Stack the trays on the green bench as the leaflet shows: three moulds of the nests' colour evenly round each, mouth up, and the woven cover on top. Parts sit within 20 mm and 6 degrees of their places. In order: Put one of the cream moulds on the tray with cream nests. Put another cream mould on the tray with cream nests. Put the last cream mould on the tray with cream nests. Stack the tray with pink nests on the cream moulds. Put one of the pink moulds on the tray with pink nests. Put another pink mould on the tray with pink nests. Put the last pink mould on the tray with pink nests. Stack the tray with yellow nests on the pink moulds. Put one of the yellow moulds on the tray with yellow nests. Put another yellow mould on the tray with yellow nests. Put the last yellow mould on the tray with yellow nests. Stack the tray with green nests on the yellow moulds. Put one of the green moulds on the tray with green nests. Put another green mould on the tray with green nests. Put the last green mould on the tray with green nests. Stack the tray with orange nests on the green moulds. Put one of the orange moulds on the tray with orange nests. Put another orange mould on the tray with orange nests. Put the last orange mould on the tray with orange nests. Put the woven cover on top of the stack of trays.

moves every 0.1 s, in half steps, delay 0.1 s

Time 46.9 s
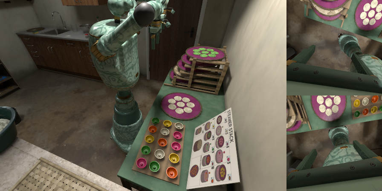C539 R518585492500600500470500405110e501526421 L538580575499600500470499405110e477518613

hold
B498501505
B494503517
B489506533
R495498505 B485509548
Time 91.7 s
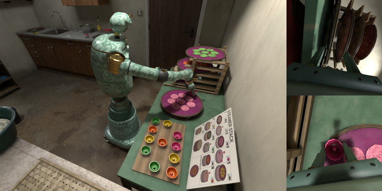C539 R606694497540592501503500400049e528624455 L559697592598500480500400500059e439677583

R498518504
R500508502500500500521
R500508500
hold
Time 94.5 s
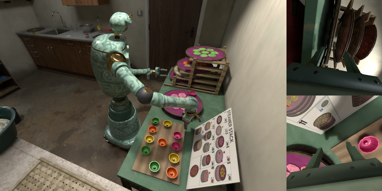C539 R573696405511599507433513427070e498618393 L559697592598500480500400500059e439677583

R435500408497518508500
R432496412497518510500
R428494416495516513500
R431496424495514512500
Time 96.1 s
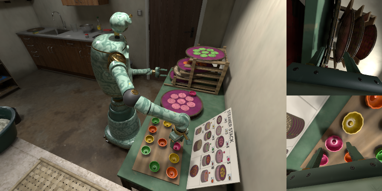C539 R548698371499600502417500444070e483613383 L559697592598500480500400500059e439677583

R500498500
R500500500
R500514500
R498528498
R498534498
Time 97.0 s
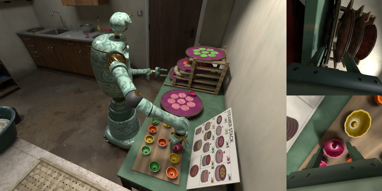C539 R548706371499600502417500444070e485617385 L559697592598500480500400500059e439677583

hold
R498500500500500500470
hold
hold
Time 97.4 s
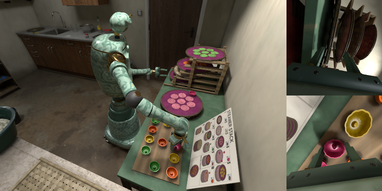C539 R548706371499600502417500444056e485617385 L559697592598500480500400500059e439677583

R500498500
R500496502500500500490
R501482510500498500490
R504464522498498502490
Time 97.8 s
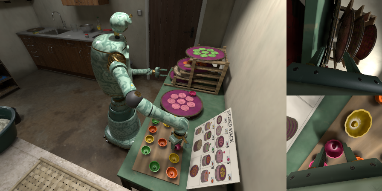C539 R548706372498600502417500444049e485617385 L559697592598500480500400500059e439677583

R511454549498496504490
R515454575499494506500
R516458591497492506500
R515464597497492506500
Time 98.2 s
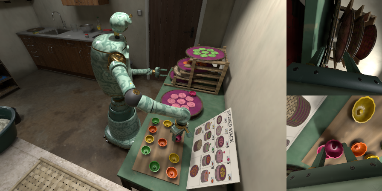C539 R550696384496600500420497441048e484613384 L559697592598500480500400500059e439677583

R511470599495492509500
R509472602493492507500
R507476602490494505500
R501480602490496505500
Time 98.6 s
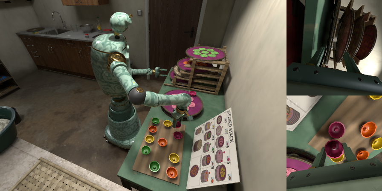C539 R553689405492599494423490436048e490612386 L559697592598500480500400500059e439677583

R497486603492496503500
R495488603492496501500
R494492605494498501500
R492496605496500498500
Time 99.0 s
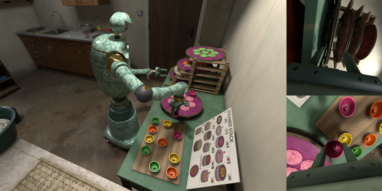C539 R552686427490599487425484435048e498614392 L559697592598500480500400500059e439677583

R490502605500502498500
R490504605502502496500
R490506607506504495500
R488508608508504495500
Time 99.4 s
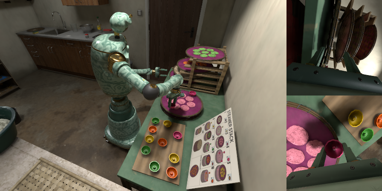C539 R550687450492599487424486436048e507617401 L559697592598500480500400500059e439677583

R486510608510506495500
R484510606511508493500
R481514604513510493500
R483518598513510493500
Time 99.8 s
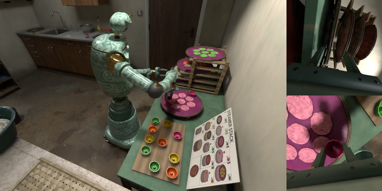C539 R546689473496600494420493440048e514623411 L559697592598500480500400500059e439677583

R487522576512508495500
R490524549510506497500
R494516523
hold
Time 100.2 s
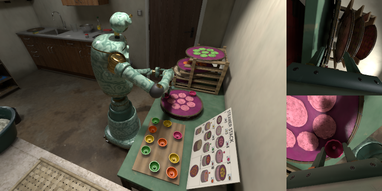C539 R544694488498600502417499444048e516629419 L559697592598500480500400500059e439677583

R500498500
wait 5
R498500498
hold
hold
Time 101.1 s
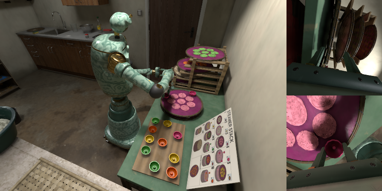C539 R544694488498600502417500444048e516630419 L559697592598500480500400500059e439677583

hold
R500510500
R498520498
R498518498
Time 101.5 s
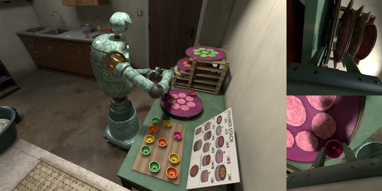C539 R543695488498600502417500444048e516630420 L559697592598500480500400500059e439677583

R498512500500500498521
hold
hold
hold
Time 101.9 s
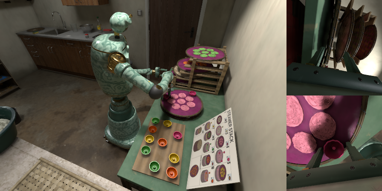C539 R543698488499600502417500444069e515632420 L559697592598500480500400500059e439677583

R500494500
R500476500e502494498
R500458496e503486492
R506460479502500502500
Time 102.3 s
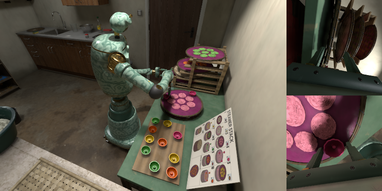C539 R543694488499600502417500444069e515631420 L559697592598500480500400500059e439677583

R514474457504502504500
R520488430504504504500
R524498411504504504500
R523504403504504504500
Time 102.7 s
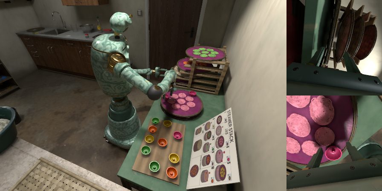C539 R547690476497600504416500446069e513627412 L559697592598500480500400500059e439677583

R521506402504504502500
R519508400
R515508398502502498500
R513508396500504498500
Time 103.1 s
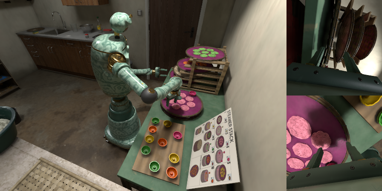C539 R552691455496600507415501448069e504624400 L559697592598500480500400500059e439677583

R513508396498504498500
R513508398498502498500
R511508399496502498500
R507506397496502498500
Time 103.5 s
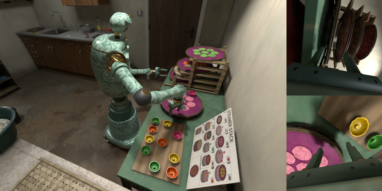C539 R555693433498600507414502449069e496620392 L559697592598500480500400500059e439677583

R504506395496502498500
R504504395496500498500
R501502398494500499500
R497500400494502499500
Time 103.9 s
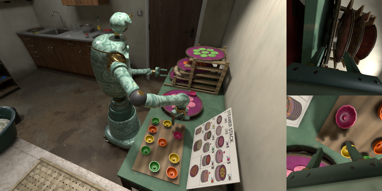C539 R556695410499600504413501450069e490617388 L559697592598500480500400500059e439677583

R491502406494502499500
R491508428494502499500
R494516454
R496512478498500498500
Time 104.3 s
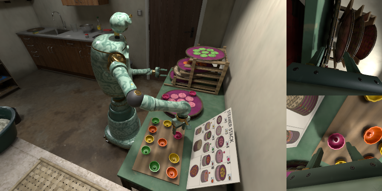C539 R555696393500600500413500451069e487616385 L559697592598500480500400500059e439677583

hold
R498498500
hold
R500500500 L502500500
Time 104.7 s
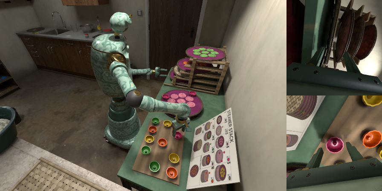C539 R554698391500600500413500451069e486616385 L559697592598500480500400500059e439677583

R498508500 L518500496
R496518502 L535500493
R496524502 L545500490
R496526502 L547498490
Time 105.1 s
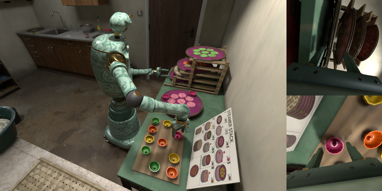C539 R554700391500600500413500451069e486617385 L565697591598499479500400500059e443677583

R498522502 L545498492
R498518502 L540500494
R500514500 L526500496
R500510500 L512498497
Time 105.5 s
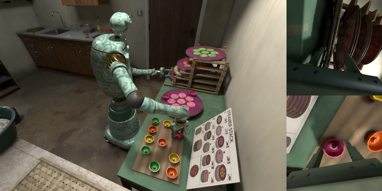C539 R554705392500600500413500451069e487619386 L574697589598499479499400500059e453677582

hold
hold
hold
R498500500500500500470 L498500500500500500460
L498500500500500500460
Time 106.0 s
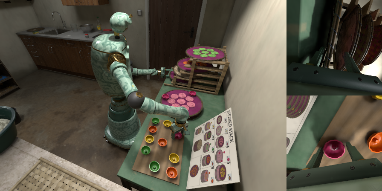C539 R554706392500600500413500451069e487620387 L575697589598500479500400500059e454677582

L500500500500500500460
R500498500 L500498500500500500481
R500496500500500500490 L498492500
R503480506500502500490 L490486503499500494500
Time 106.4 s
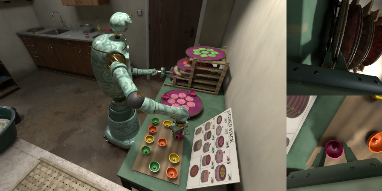C539 R554706391500600500413500451049e487620387 L575697589598501480501400500013e454677583

R509464513498502500490 L481482508499500492500
R525454532496502500490 L471484511499500492500
R539454553496502502500 L463490515
R549458570498504502500 L454492520
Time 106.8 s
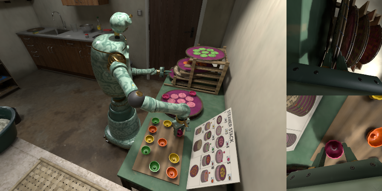C539 R556700395500600498412499452048e488618387 L571695590598499480499400500013e450677583

R551466578498504502500 L440496524
R552472582498506500500 L422496527
R554478583498506500500 L409496533
R552484586500506500500 L399496533
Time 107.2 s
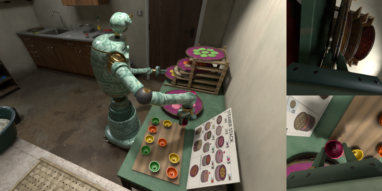C539 R567692411498600497411497455048e499618394 L558695595598499479499400500013e438677585

R548492588502506498500 L394498532
R544500588504506496500 L392498528
R538508583504504496500 L390498526
R528518562504504496500 L390496522500502496500
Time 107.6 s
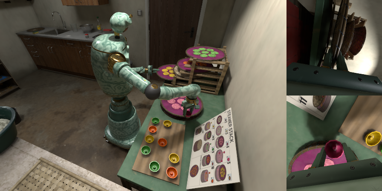C539 R578690430499600498409498459048e511620406 L536695602598499479499400500013e420674584

R518522541 L389496514500504496500
R508514519 L388496504498506496500
L391496494498508498500
L402494483500512498500
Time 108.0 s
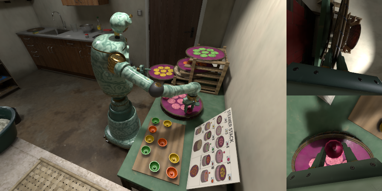C539 R582694440500600499408500461048e515623413 L512694605597498476498400500013e404667582

L417492475500514496500
L441492473500514496500
R500500500 L462494475500512496500
L481494486
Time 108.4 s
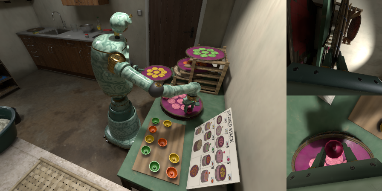C539 R582694440501600499408500461048e515623413 L494693601594499466499400500013e393659581

L493496495
hold
hold
L500498500497500494500
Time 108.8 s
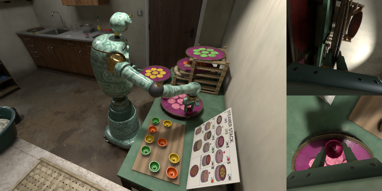C539 R582694440501600499408500461048e515623413 L492693599593499464499400500013e391658581

hold
R498506498
R498516498
R500520498
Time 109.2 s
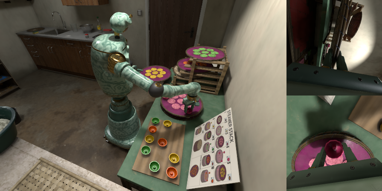C539 R582694440501600499408500461048e515623413 L492693599593498464498400500013e391658581

R500514500
R500506500500500500521
hold
hold
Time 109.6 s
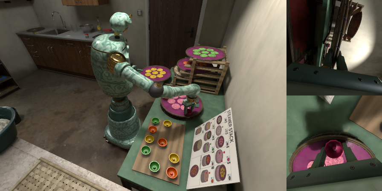C539 R582697440500600499408500461050e516624414 L492693599593498464498400501013e391658581

hold
R498486500 L493494495497504494500
R498464500 L484492483497508494500
R497458488500502500500 L477490468498512496500
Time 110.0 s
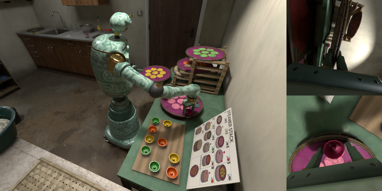C539 R582697440500600499408500461069e515624414 L491693598593497463497400501013e391658581

R495470468500504498500 L471486450500518498500
R491488441498508496500e475498466 L474482434500526498500
R486498417495512494500 L482476417500532496500
R483504403495512492500 L493472406498534496500
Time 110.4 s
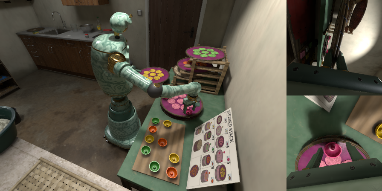C539 R581690433502600498407501464069e513621408 L486690588587498450498400501013e387654582

R478508398493512493500 L505468401498534496500
R473510398489510495500 L519466398498534496500
R465508401488508495500 L531468399497532494500
R461508401487508495500 L539472402495528494500
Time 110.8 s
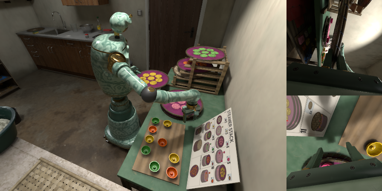C539 R577692411506600493404504472069e504620399 L487685567571499429499400501013e387653586

R457510402488508497500 L548476405496524496500
R455512404490510499500 L556480408496520496500
R455512406492510501500 L562488414496516496500
R453512406492512501500 L569496419496510496500
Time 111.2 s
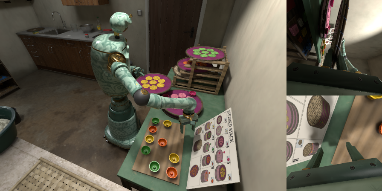C539 R568695390508598484403505478069e494619390 L497680547556498417498400501013e397661589

R449508406492512501500 L575504425
R443502409492510501500 L582510430496498496500e576542449
R440498411490508501500 L584514434496494498500e573536439
R436494416486508501500 L579516441496492498500e567528440
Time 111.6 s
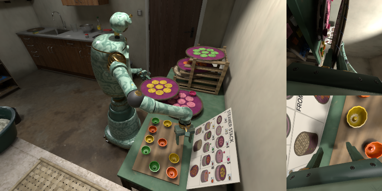C539 R558697370506597478401503486069e486616385 L513682530553498415498400501013e413671583

R435494422484506501500 L570516449496492496500e557520445
R444496437486502501500 L554512459496494496500e546512454
R456504454490502503500 L539508468496496498500e535506465
R474506474494502503500 L524504480496498498500
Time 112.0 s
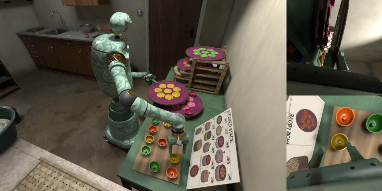C539 R545696353505595468401501489069e477612381 L528686519558498418497400501013e425676572

R489502491 L511498491
R496500498498500500500
L500496500
hold
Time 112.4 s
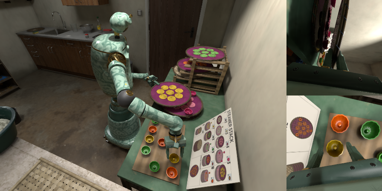C539 R541697350503594465400500490069e475611380 L531687516558498419498400501013e428676569

L500496500496500498500
hold
hold
R500498502
hold
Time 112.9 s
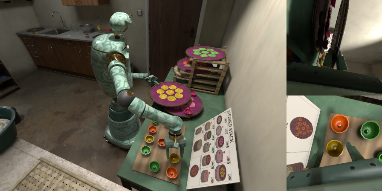C539 R541698350503594465400500490069e475612380 L531687516558498419498400502013e428676569

L500496500496500498500
hold
L498496500
L502496498
R498504502 L517496490
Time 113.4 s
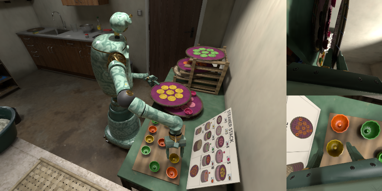C539 R541698350503594465400500490069e476612380 L531687516558497419499400502013e428676569

R498512502 L534498479e536506497
R500518502 L553498467e556508501
R500520502 L565500460498500498500e573506503
R500520502 L570500457e578502499
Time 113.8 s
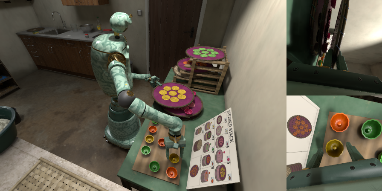C539 R541700350503594465400500490069e476613381 L538687512559497419499400502013e436677569

R500518500 L567502460498500498500e575498487
R500516500 L551510469e559496489
R498512500 L532516481498500500500e542494496
R498510502 L515516493e522496498
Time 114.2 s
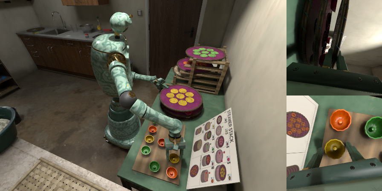C539 R541704350503594465400500490069e478615382 L552689503559498419499400502013e451677568

R498506500 L506508499e510498495
R500504500 Le501500494
hold
hold
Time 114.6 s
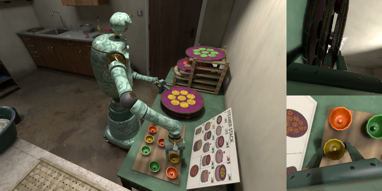C539 R541706350503594465400500490069e478616382 L554692502559499419500400501013e455677568

R498498500500500498470 L498498500502500500513
hold
R498498500500500500500 L498498500
L500498500498500498500
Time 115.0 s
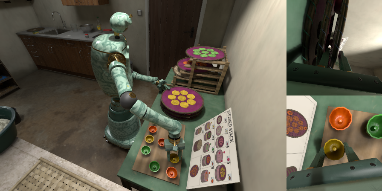C539 R541706350504594465400501490053e478616382 L554692502559500419501400500026e455677569

R502496502500500500490 L498498502
R507480505500496502490 L489500513
R517462512500492502490 L478500528
R535448533500484504490 L470500541
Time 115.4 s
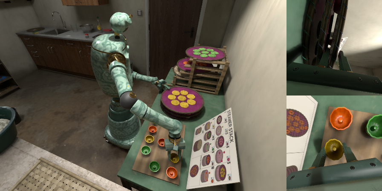C539 R542705351504594465401500489047e478615382 L553692503559499419500400501026e454677569

R551444552503478506500 L464498549
R558448567503474508500 L465494559
R559454577503472508500 L472488567498500498500
R558458583503472506500 L491474579498500496500e480496544
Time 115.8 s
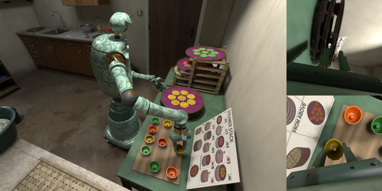C539 R552693361505594467404496474047e481613382 L546691514559500419500400500026e446678577

R556460585503472506500 L510458589497500494500
R554464587505472506500 L528448590495498492500
R552466590505472506500 L540444585495498492524
R550468590504472504500 L546440580495496492500
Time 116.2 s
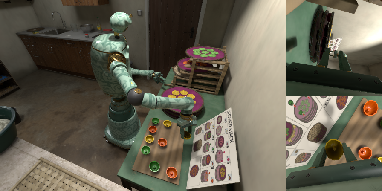C539 R564684379508595470411493454047e489613386 L548684532560496420497400503026e444677587

R549470592504474504500 L547438578493496495500
R549472594504474504500 L547436578493494495500
R549474596504474504500 L547434578493492495500
R547476594504474504500 L547432576494490497500
